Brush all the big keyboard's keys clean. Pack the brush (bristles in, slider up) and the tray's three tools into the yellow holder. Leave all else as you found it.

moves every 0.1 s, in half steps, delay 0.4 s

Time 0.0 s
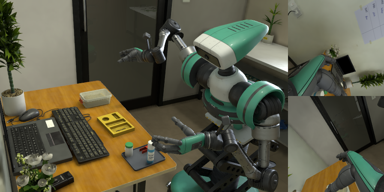C527 R479624594407537499499500600096t515488623i521606624m504606625r487607622l472604602e543598647 L530638456419486557559477578096t515512623i521394624m504394625r487393622l472396602e637702471

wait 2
R500506498497498497500
R499518496491496494500e501506502
R496528491485496488500e501506504
R498538485477494484500e502508507
R502550478470490480500e505514512
R506558469463488476500e505518514
R510564459456490470500e502522515
R517568449447490466500e502526515
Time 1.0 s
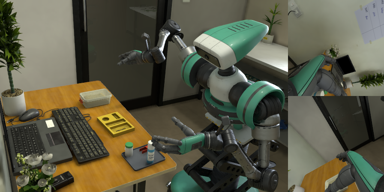C527 R479629592410543494497508600096t515488623i521606624m504606625r487607622l472604602e543599648 L530638456419486557559477578096t515512623i521394624m504394625r487393622l472396602e637702471

R527564435439490464500e504530517
R539556419430492459500e502532517
R549546405423496455500e499538518
R556526395415498451500e498542514
R561502385410502448500e497544514
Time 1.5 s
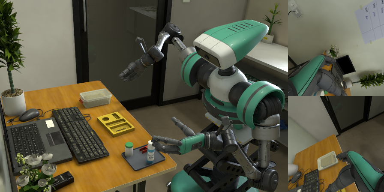C527 R483646580425556465496548588096t515488623i521606624m504606625r487607622l472604602e544604651 L530638456419486557559477578096t515512623i521394624m504394625r487393622l472396602e637702471

R562472382405508444500e495544513
R559444385401512437500e493546511 L502498500
R550414395398516432500e492550508
R534392410399520426500e487550503
R513376427402522423500e482550499
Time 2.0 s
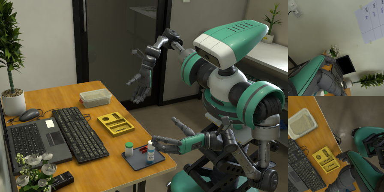C527 R498653551447542426528591532096t515488623i521606624m504606625r487607622l472604602e544613655 L530638456419486557559477578096t515512623i521394624m504394625r487393622l472396602e637702471

R491372448404526417500e481548495
R468374471409528412500
R449390491414528408500
R431412505422530403500
R420440514430530401500
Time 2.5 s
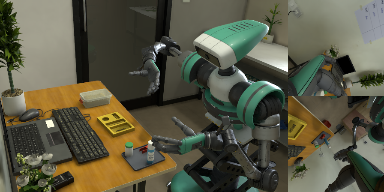C527 R507626527445502416576543452096t515488623i521606624m504606625r487607622l472604602e541624657 L530637456419486557559477578096t515512623i521394624m504394625r487393622l472396602e637702471

R415470515439528402500
R418502514449528402500
R427532512459528405500e470526472
R442554508468526407500e474518475
R458570504475524411500e475518477
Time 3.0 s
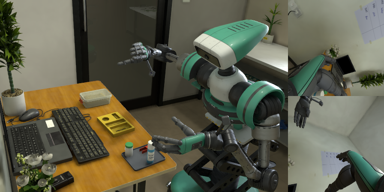C527 R491602527426508434548438438096t515488623i521606624m504606625r487607622l472604602e536634654 L530637456419486557559477578096t515512623i521394624m504394625r487393622l472396602e637702471

R475580500483522415500e475516475
R491584496491520423500e476512473
R506582493498516429500e477508476
R518578494504514437500e479506476
R526572496506512444500e483504479
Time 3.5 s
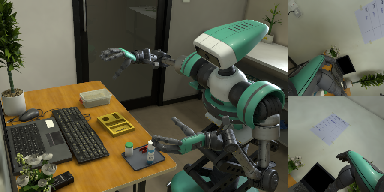C527 R475616530437552442466415461096t515488623i521606624m504606625r487607622l472604602e528641647 L530638456419486557559477578096t515512623i521394624m504394625r487393622l472396602e637702471

R529562499508510453500e485502480
R529552501510508461500e486502482
R525540500510506470500e488500484
R522528502508504477500
R516520502506504483500
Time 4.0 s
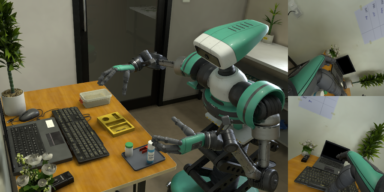C527 R479638529471581449419451469096t515488623i521606624m504606625r487607622l472604602e523643641 L530637456419486557559477578096t515512623i521394624m504394625r487393622l472396602e637702471

R510510501504502491500
R504504499
hold
hold
hold
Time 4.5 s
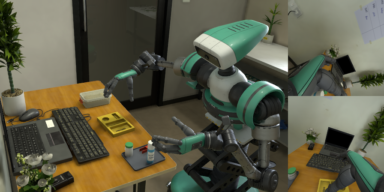C527 R485648529488589457408473470096t515488623i521606624m504606625r487607622l472604602e520644638 L530637456419486557559477578096t515512623i521394624m504394625r487393622l472396602e637702471

hold
Ri501500500r500492501l500499501
Ri502500500m501500500r500462496l502480507
Ri502500500m502500500r502438471l505448498
Rr502449450l507439471
Rr503477453l505461452
Rl502488465
Rl500501484
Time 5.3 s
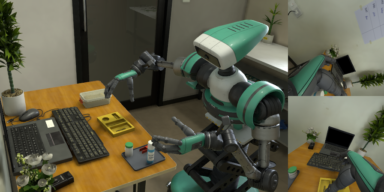C527 R486648529488590457408474470096t515488623i523605624m505606625r487578620l473590608e520644637 L530638456419486557559477578096t515512623i521394624m504394625r487393622l472396602e637702471

Rr500500498
Rr500500499l500501497 Lt505497501i500497499m500499500
Rr500500499 Lt534476501i501487494m500492499r500497499
Lt556446489i503478488m500478494r499488496l498496497
Lt551421468i505469477m500466486r497476488l494493495
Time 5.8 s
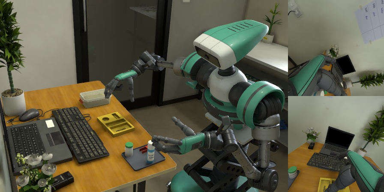C527 R486648529488590457408474470096t515488623i523606624m506606625r490540567l479539562e520644637 L530638456419486557559477578096t515512623i521394624m504394625r487393622l472396602e637702471

Lt513414454i504477481m500466481r496473484l491487489
Lt484437463m500481487l491485486
Lt477468482i501494493m501491492r498490491l494489489
Lt488491497i499499499m500498498r499496496l497495494
Lt496505506i494520515m500521514r500507505l499498498
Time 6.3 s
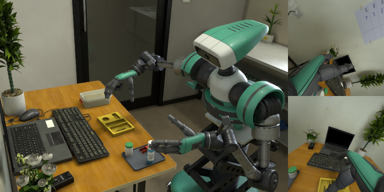C527 R486648529488590457408474470096t515488623i523606624m506606625r490540566l478539560e520644637 L530638456419486557559477578065t580445603i525367608m504363616r485374613l468393600e637702471

Lt494520512i491553525m499570518r502546519l501519511
Lt485533511i493576518m501598484r505587499l509559508
Lt473542501i498563504m502575457r506584461l515575480
Lt471538493i501534496m502532459r505546447l512552458
Lt481522493r502511466l509517463
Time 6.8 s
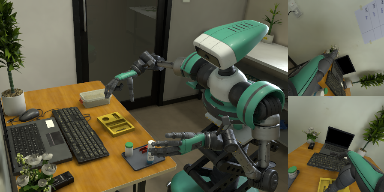C527 R486648529488590457408474470096t515488623i523606624m506606625r490540566l478539560e520644637 L530638456419486557559477578007t556406584i519388621m504381623r484376614l462387595e637702471

Lt490512497i500503499m501502493
Lt496502497m500500495r500500497l501500495
R501494502 L500494500t498502498m500500496
R503478503e503496497 L502478500500500502500i500501500e501482502
R504462501e508488492 L503462503t499501499e506460508
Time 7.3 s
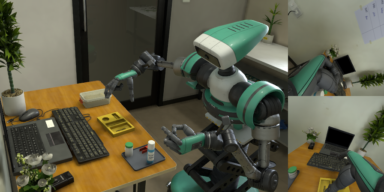C527 R486648529488590457408474470096t515488623i523606624m506606625r490540566l478539560e520644637 L530638456419486557559477578000t525453583i517450625m506456579r490459568l478461562e637702471

R504446501498500501500e511478490 L505448503e506446510
R503444503e510476486 L506444501e500446506
R500450502e510474486 L502448500e501448504
R500460498e511472490 L498458500e504450507
R500464500e512470493 L498464500e508452510
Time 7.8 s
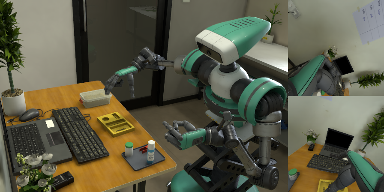C527 R486642529488589457408473470096t515488623i523606624m506606625r490540566l478539560e520643636 L530631456419485557559478578000t521456580i517452624m506456574r490459566l478462560e637698471

R500462500e512470493 L500462500e506452510
R500462500e513472491 L500462500e506452508
R498466500e513474491 L499464498e508452508
R498468500502500499500e513476489 L499466498e508452510
R498474500e515478489 L498472500e509454513
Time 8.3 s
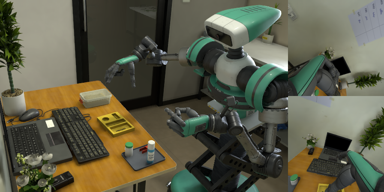C527 R486629530488589456408473470096t515488623i523606624m506606625r490540566l478539560e523635633 L530619457419485557559478578000t521456580i517453624m506456574r490459566l478462560e637684473

R500486498e515492489 L498486500500500498500e511464513
R500500498e511506490 L498498500
R498504500e503510495
hold
hold
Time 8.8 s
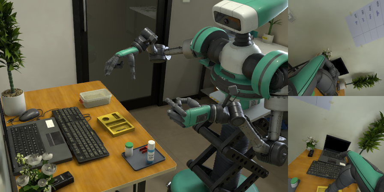C527 R486620530488590457408474470096t515488623i523606624m506606625r490540566l478539560e527628631 L530610456419486557559478578000t521456580i517453624m506456574r490459566l478462560e639672476

hold
B501500502
B504501511
B509502525
R499500496500500498500 B514504540
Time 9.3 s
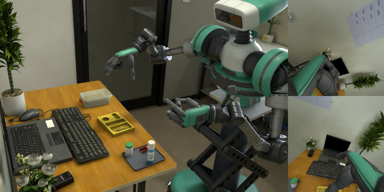C527 R485621529488590457408474470096t515488623i523606624m506606625r490540566l478539560e528629630 L530610456419486557559478578000t521456580i517453624m506456574r490459566l478462560e640670477

B519505553
B523506563
B525507569
B526508573
B526508574
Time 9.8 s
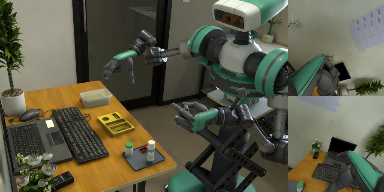C527 R485620514493589456411474462096t515488623i523606624m506606625r490540566l478539560e521629620 L536610445415486550552478583000t521456580i517453624m506456574r490459566l478462560e643670475

B525507571
B523506564
B520505555
B516504544
B510503530
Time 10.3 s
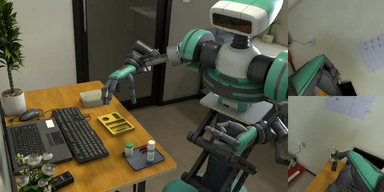C527 R492620467505590456424475440096t515488623i523606624m506606625r490540566l478539560e499629580 L559610414404486526529478593000t521456580i517453624m506456574r490459566l478462560e654670471

B505501515
hold
hold
hold
hold
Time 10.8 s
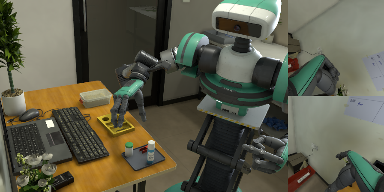C527 R503621440512590458435475429096t515488623i523606624m506606625r490540566l478539560e491629549 L577610398401486510513477597000t521456580i517453624m506456574r490459566l478462560e663670471

hold
hold
hold
R493504502500504500500t500501500i500497501m500499500
R485512502499512498500t500506501i500490501m500493500
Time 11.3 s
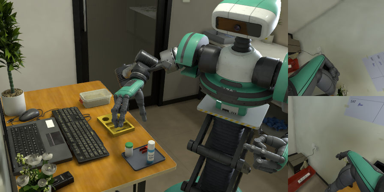C527 R503620440512590457435474429096t515488623i523606624m506606625r490540566l478539560e490629548 L578610398401486510513478597000t521456580i517453624m506456574r490459566l478462560e663670471

R475524502499520498500t500512501i500486501m500488500
R464532503499528496500t500514501i501488500m500488500
R458538504499534496500t500511500i501491500m500488500
R456540503497536495500t500508500i500496500m500495500
R455540505497536495500t500502500i500498500m500495500
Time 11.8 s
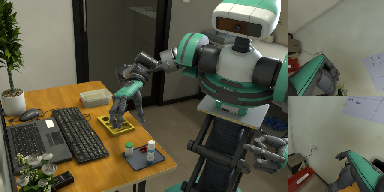C527 R501622440510589456431475433093t515491624i523598626m506602625r490540566l478539560e490630548 L578610398401486510513478597000t521456580i517453624m506456574r490459566l478462560e663670471

R453542504499536496500t500502500m500498500
R455540505499536496500t500508500i500496500m500495500r500500498l501500499
R456540503499536496500t500502500i500499500m500499500r499500500l501500500
R458540504499536496500t500499500
R458540504498536493500r500500501
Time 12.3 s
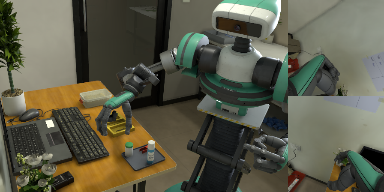C527 R489632441501588452412478458067t515506624i524587626m506588625r490540566l478539560e492634550 L578610398401486510513478597000t521456580i517453624m506456574r490459566l478462560e663670471

R457540505498536493500i500501500
R457540505499536496500e509510482
R457540505499536496500e507508479
R458538504497536495500
R458538504497536495500
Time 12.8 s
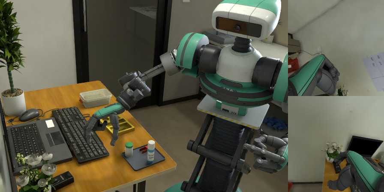C527 R476643441490587452402483489063t515508624i524586626m506586625r490540566l479539560e495638546 L578610398401486510513478597000t521456580i517453624m506456574r490459566l478462560e663670471

R458538504499536496500
R457540505500536494500
R455540505498536493500
R455538505497536495500
R458538504499536496500
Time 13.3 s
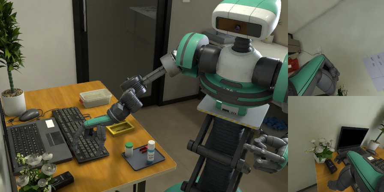C527 R464654442480587456403489522064t515508624i524586626m506586625r490540566l479539560e498641541 L578610398401486510513478597000t521456580i517453624m506456574r490459566l478462560e663670471

R460538502499536496500
R460536502499536496500
R463532501497534495500
R467528500497532495500
R478520498499524496500
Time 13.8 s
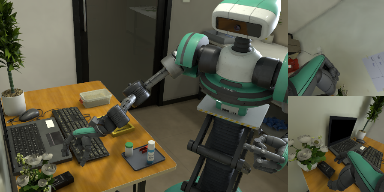C527 R452664443471588462415495553064t515508624i524586626m506586625r490540566l479539560e502643531 L578610399401486510513478597000t521456580i517453624m506456574r490459566l478462560e663670471

R488512499500514498500
R496504499500506500500
hold
R500498500
hold
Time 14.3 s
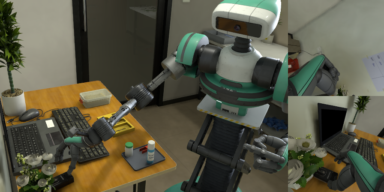C527 R443672443467589469433500574064t515508624i524586626m506586625r490540566l479539560e506640519 L578610398401486510513478597000t521456580i517453624m506456574r490459566l478462560e663670471

R500500500t500503500i500498500m501497500
R500508494t500504500i500499500m500498500
R497518487t501514499i499494500m500494499r500500498l500500498
R497528481t500501500i500499500m500499500r500499500l500499500
R495536478i500499500r500500501l500500501
R496538483m500501500r500500501l500500501
R498534491
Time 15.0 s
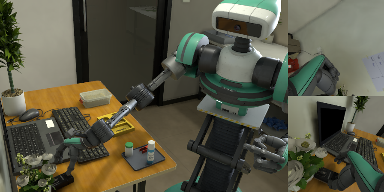C527 R442673442466589470434500575060t515510624i524585626m506585625r490540566l479539560e506640517 L578610399401486510513478597000t521456580i517453624m506456574r490459566l478462560e663670471

R498526500
R498516500
R500508500
hold
hold
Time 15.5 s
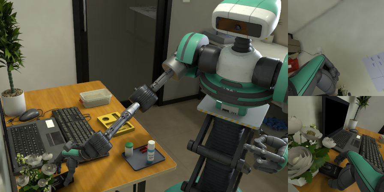C527 R441682438466589470434500575057t515511624i524583626m506583625r490540566l479539560e510638511 L578610398401486510513478597000t521456580i517453624m506456574r490459566l478462560e663670471

hold
Rt500503500i500498500m500498501
Rt500505500i500495500m500495501
Rt500505500m500495500
Rt500504500i500495500m500494500
Rt500504500i500495500m500494500
Rt500504500i500495500m500495500
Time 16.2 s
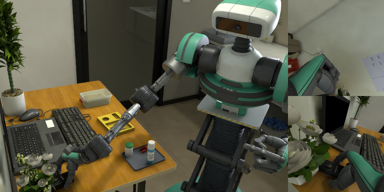C527 R441684438466589470434500575056t515512624i524582626m506582625r490540566l479539560e511638510 L578610398401486510513478597000t521456580i517453624m506456574r490459566l478462560e663670471

Rt500500499i500499500m500499500
Rt501511498i500495499m500495498r500500499l500500499
Rt502523495i499490498m500490496r500500497l501500497
Rt502531492i499485497m500486495
Rr500500497l501501497 L500500502
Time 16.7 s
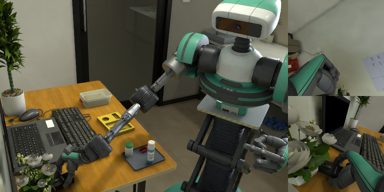C527 R441684438466589470434500575044t515516625i524575626m506575626r490540566l479539560e511638510 L578610398401486510513478597000t521456580i517453624m506456574r490459566l478462560e663670471

R503492503t502530492i498485497m499485496r500500497l501500497 L492504506496502499500
R508482508r500500497l500500498 L482510514490504498500
R520472520t503530492r500500497l500500498e483514535 L464516526483508494500
R532462529 L451522537477512492500
R540452537500494500500m500485495r500501497l500501498 L441528545471514491500
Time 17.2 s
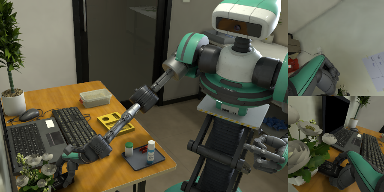C527 R441684438466589470434500575041t515518624i524574625m507574625r490540563l479539557e511638510 L578610399401486510513478597000t521456580i517453624m506456574r490459566l478462560e663670471

R541444542500486500500 L438532548470514490500
R535434542500478500500 L436530548470514490500
R527424538500470498500r499501499l500501499 L436530548470514490500
R524418535500464498500e466488570 L436530549470514490500
R522416535500460500500e466480570 L439528550470514490500
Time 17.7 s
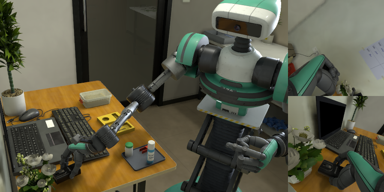C527 R447676443466589469433500574041t515518624i523574625m506574625r490540559l479540553e507643521 L567615406402494520520493598000t521456580i517453624m506456574r490459566l478461560e664670472

R522416535500460500500r500501499l500501499e471478565 L445522554470514490500
R522414535500462500500e474474559 L449514561470514490500
R520414534500462500500e477470556 L454508567470516490500
R520416534500460498500e480468555 L457500570469516492500
R522420535500460498500 L461498572470514490500
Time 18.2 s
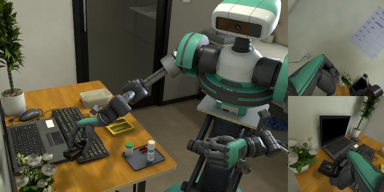C527 R456655454477589460413499549041t515518624i523574625m506574625r490541557l478541552e497642543 L548625421406512532534521592000t521456580i517453624m506456574r490459566l478462560e663669468

R525430538500462500500 L461498572470514490500
R529448547498462500500 L461498572470514490500
R535468555498462500500 L461498572470516490500
R540482560500462500500 L460498574470516490500
R544492561500460500500 L460500574470514490500
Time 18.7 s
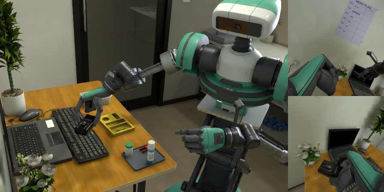C527 R462635463490589455402499519041t515518624i523574625m506574625r490542556l478542551e493635555 L538627438412529538547540579000t521456580i517453624m506456574r490459566l478462560e660668465

R546498561500460498500 L465506572470514490500
R544500563500462498500 L471514571470514490500
R540508562500462500500 L480530569470514490500
R536520559500462500500 L486544569470516490500
R533540550500462498500 L491552568470516490500
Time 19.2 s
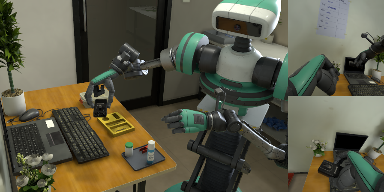C527 R473628477506589455401498483041t515518624i523574625m506574625r490542556l478542551e496632576 L527628458421548538561554558000t521456580i517453624m506456574r490459566l478462560e650667462

R526560542500462498500 L493554566470514490500
R524576535500462498500 L495556567470514490500
R524582533500462500500 L495558567470516490500
R524584533500462500500 L495558567470516490500
R524582533500462500500 L495558567470514490500
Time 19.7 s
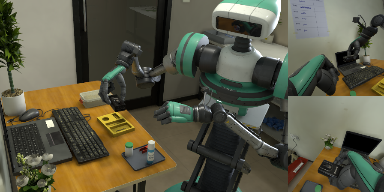C527 R484632493521589460413497450041t515518624i523574625m506574625r490542556l478542551e513648585 L522638476431565532572561532000t521456580i517453624m506456574r490459566l478462560e646666460

R524582533500462500500 L495558567471514491500
R523582531500462500500 L491556566473514491500
R523582531500460500500 L481554557477512492500
R523580531500462500500 L472550546481508493500
R520576526500468500500 L459542531
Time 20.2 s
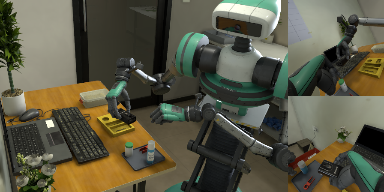C527 R491653502533589469436497423041t515518624i523574625m506574625r490542556l478542551e533657592 L521654493441578520580559504000t521456580i517453624m506456574r490459566l478462560e643666462

R515568520500476500500 L453534521496502499500
R509550513500486500500 L462524513
R505532505502494500500 L474514506
R502514500 L487506501
hold
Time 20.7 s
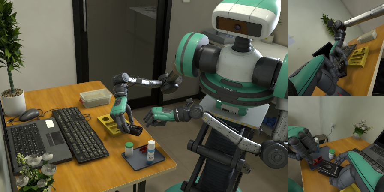C527 R497675510541589482465497406041t515518624i523574625m506574625r490542556l478542551e543658596 L515668506448585509584553486000t521456580i517453624m506456574r490459566l478462560e635667467

R500498500
hold
R500500500 L500500500
R500502500498500500500 L490508506
R500506500 L479518511500502500500
R500506500499500498500 L467526516e470492503
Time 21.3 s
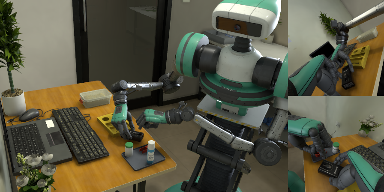C527 R498683512542590485471498404041t515518624i523574625m506574625r490542556l478542551e545658597 L509672508448585509583553486000t521456580i517453624m506456574r490459566l478462560e630667469

R500506500499500498500 L462532519e464486495
R500504500 L474534514e473486493
L488528507e489492493
L502526500e499494487
L508528500e504496483
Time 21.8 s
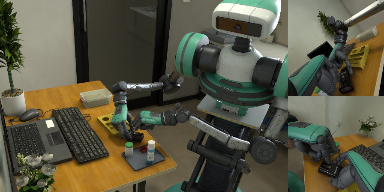C527 R498684512543589484471497404041t515518624i523574625m506574625r490542556l478542551e545658597 L503676511448585509583553485000t521456580i517453624m506456574r490459566l478462560e627666470

L512530495e507496479
L516532494
L521532491
L525530490
L528528487i501508498
